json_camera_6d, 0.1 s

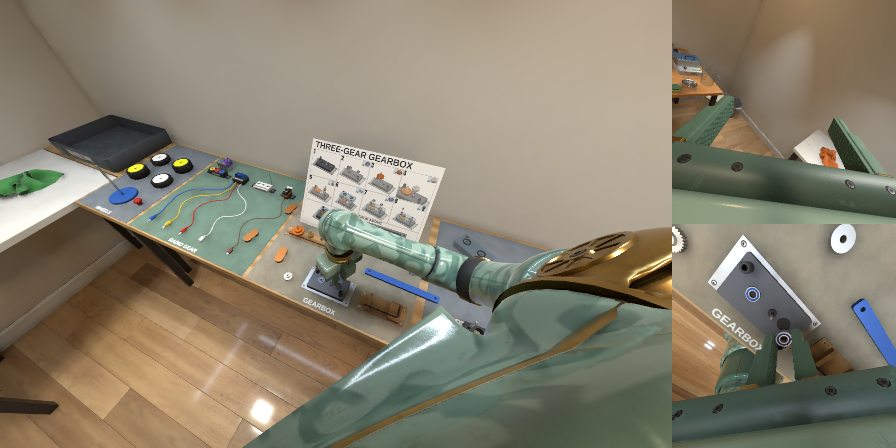R 9 149 624, 0 67 74, 81 -44 40, 18. L -637 208 -144, -97 21 -9, -23 -89 40, 110. Base. Head -31 48. Camera 640, 0 -66 -75
{"right": {"position": [0.009, 0.149, 0.624], "rotation": [-0.588, -0.602, 0.541, 0.809, -0.436, 0.395], "gripper": 0.018}, "left": {"position": [-0.637, 0.208, -0.144], "rotation": [-0.002, -0.410, -0.912, -0.233, -0.887, 0.399], "gripper": 0.110}, "base": [0.000, 0.000, 0.000], "head": [-0.546, 0.846]}

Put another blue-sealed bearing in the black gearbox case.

{"right": {"position": [0.008, 0.163, 0.639], "rotation": [-0.588, -0.603, 0.538, 0.809, -0.436, 0.395], "gripper": 0.000}, "left": {"position": [-0.637, 0.208, -0.144], "rotation": [-0.001, -0.410, -0.912, -0.233, -0.887, 0.399], "gripper": 0.110}, "base": [0.000, 0.000, 0.000], "head": [-0.544, 0.846]}
